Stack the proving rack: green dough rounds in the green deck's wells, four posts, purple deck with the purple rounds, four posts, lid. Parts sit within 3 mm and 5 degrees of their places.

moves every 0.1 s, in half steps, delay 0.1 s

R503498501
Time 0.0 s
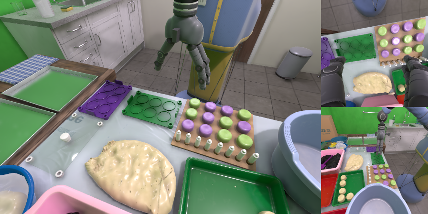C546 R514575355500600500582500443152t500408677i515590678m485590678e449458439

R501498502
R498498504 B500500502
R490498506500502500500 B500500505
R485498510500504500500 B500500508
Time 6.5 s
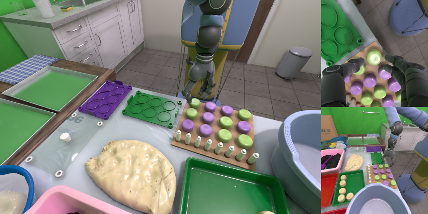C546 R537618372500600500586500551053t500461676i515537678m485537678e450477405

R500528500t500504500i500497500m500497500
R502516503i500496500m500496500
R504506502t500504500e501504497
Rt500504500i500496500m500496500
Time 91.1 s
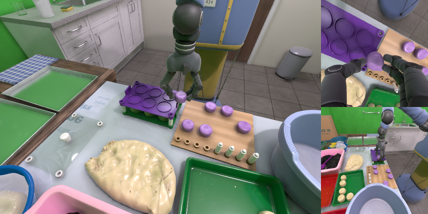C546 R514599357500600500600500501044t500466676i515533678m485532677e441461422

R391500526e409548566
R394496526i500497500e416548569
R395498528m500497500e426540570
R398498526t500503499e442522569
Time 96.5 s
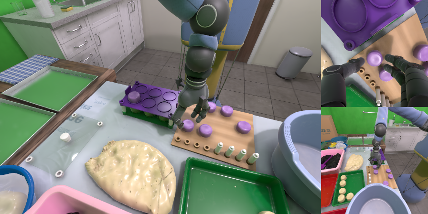C546 R525619339500600500586500551053t500462676i515537678m485537678e452480402

R502516503t500505500i500495500
R504506502m500495500
Rt500501500i500500501m500499500
Rt500502499i500499499m500498499
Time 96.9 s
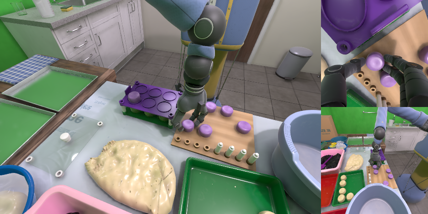C546 R524624339500600500586500551046t500465676i515534678m485533678e452483401

Rt500503499i500498499m500498499
Rt500504499i500497499m500497499
R501494502
R501476502
R501454502
R499424506m500497500e498452523
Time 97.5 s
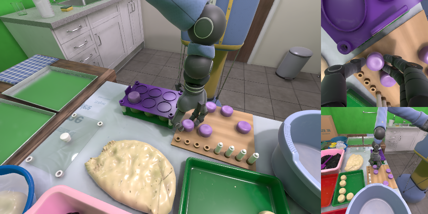C546 R524621339500600500586500551044t500466676i515533678m485533678e451481402

R492402510
R479396520
R468408532
R454434543e457464555
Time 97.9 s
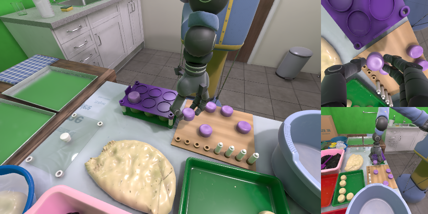C546 R522605341500600499586500551044t500466676i515533678m485532678e449471409

R442460555e449476558
R430484565t500503500i500498500e436492564
R421498573e429502571
R416506576
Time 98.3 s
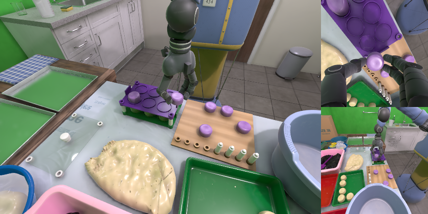C546 R508596354500600499586500551043t500467676i515532678m485532678e433465426

R417506575t500503499m500497499
R417508575i500497499m500496499e431514578
R420508576e436514582
R422506575e439520583
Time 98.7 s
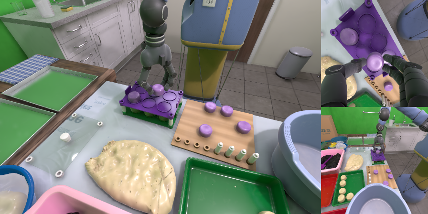C546 R490598369501600499586500551042t500467676i515532678m485532678e418467444

R426506570
R441504553e447536566
R461502539e458546545
R483500518e477534519
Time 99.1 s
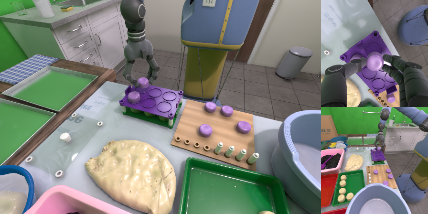C546 R476599382501600499586500551042t500467676i515531677m485531678e407474459

hold
hold
hold
R501516502
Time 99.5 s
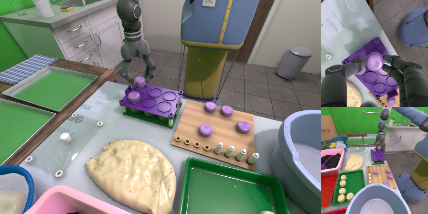C546 R474600384500600500586500551041t500467676i515531677m485531678e406475459

R501536502
R503540501
R503528501
R504512502
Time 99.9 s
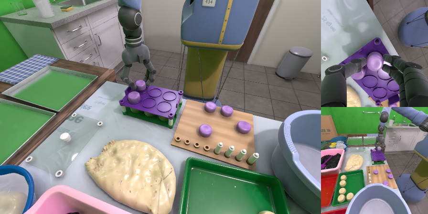C546 R474607383500600500586500551041t500467676i515531677m485531678e405479457

R504502502
hold
hold
Ri500499501m500498500
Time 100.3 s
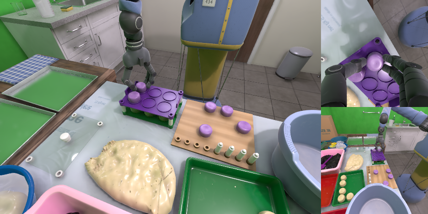C546 R474608384500600500586500551041t500467676i515531677m485531678e405480456

Rt500501500i500499500m500499500
R503494501t500499500i500501500m500501500
Rt500497500i500502499m500502500
Rt500496500i500504500m500504500
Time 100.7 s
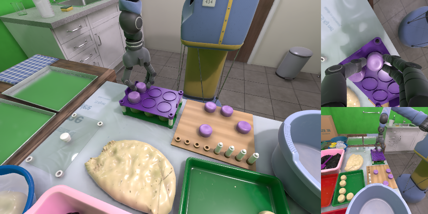C546 R474608384500600500586500551042t500467676i515531678m485531678e405480456

Rt500496500i500504500m500504500
R501498502m500504500
R501496502t500498500i500503500m500503500
R503480501
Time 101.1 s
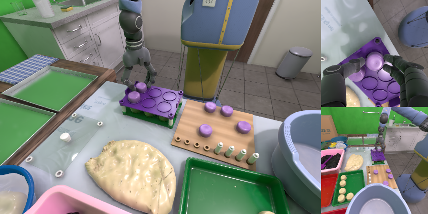C546 R474608384500600500586500551051t500463676i515535677m485536678e405480457

R508464497
R524460485501498502500i500501501m500501500e517476485
R543466471t500499501e533472458
R568478450e546476431
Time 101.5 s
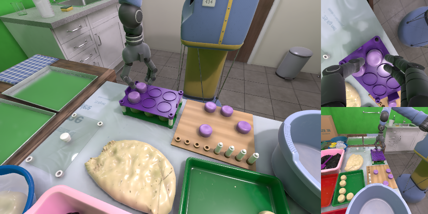C546 R477602381500600500586500552053t500462676i515537678m485537678e409475453

R585490440500498500500e556484416
R592498433500496500500e562492407
R592498433e564496410
R594498432499496498500e568498413
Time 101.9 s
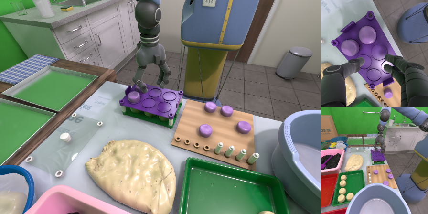C546 R494600369499600501585500553054t500461677i515538678m485537678e423472434

R594498432e571500418
R594498432497496499500e573504421
R592498433497496499500e576506425
R594498432499496498500e578506425
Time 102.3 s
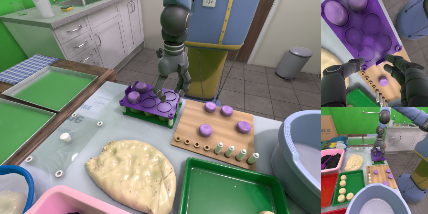C546 R513600354500600501583500555054t500461677i515538678m485537678e439471417

R592500433499496498500
R591508434
R584522438498498501500
R571542448498496501500e569534440
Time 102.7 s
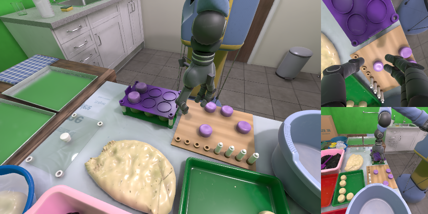C546 R532602340500600501582499557054t500461677i515538678m485537678e457474402

R552560463e550542452
R528560480e525544468
R512548493e507538481
R504526500e499522491
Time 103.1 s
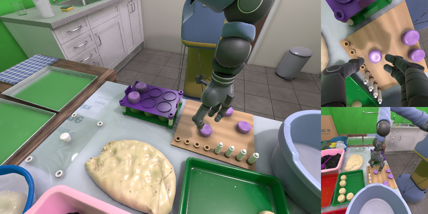C546 R541613333499600501581500558054t500461677i515538678m485537678e464481395

hold
hold
hold
R501516502
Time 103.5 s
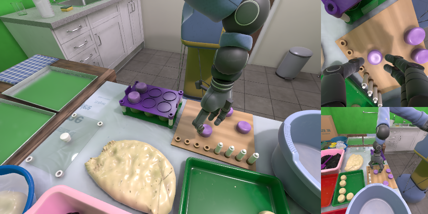C546 R541616333500600500581500558054t500461677i515538678m485537678e464482394

R501532502
R501538502
R500530500t500505500i500495500m500496500
R501518502t500506500m500495500
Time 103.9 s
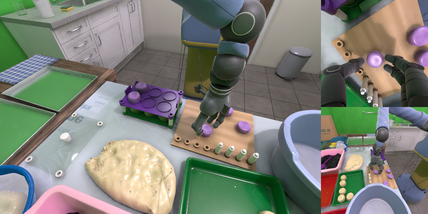C546 R541622333500600500581500558054t500461677i515537678m485537678e464487392

R503506501t500506500i500494500
Rt500501500i500499500m500499500
Rt500503499i500498499m500499500
R501498502t500504498i500497499m500498499
Rt500505498i500496499m500497499
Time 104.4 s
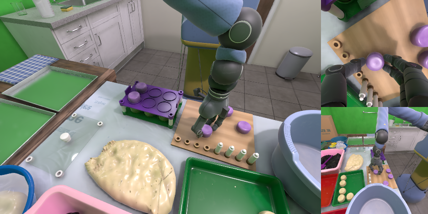C546 R541624333500600500581500558046t500465677i515533678m485534678e464487392

R501494502
R503480501t500504500
R501460502e499476510
R496434505e493460519
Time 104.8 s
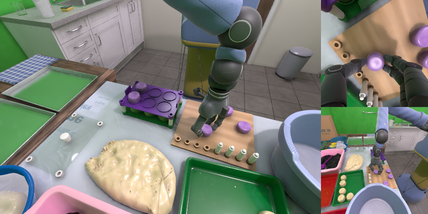C546 R541623333500600500581500558043t500467676i515533678m485533678e464487393

R489412509e485448528
R476410515e473448536
R460422523e463454542
R439442531
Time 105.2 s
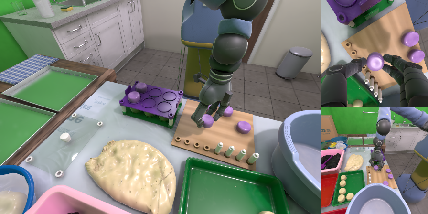C546 R537606335500600500581500558043t500468677i515532678m485533677e459474401

R426462539
R416484543
R411492546e426496558
R409498550e428498562
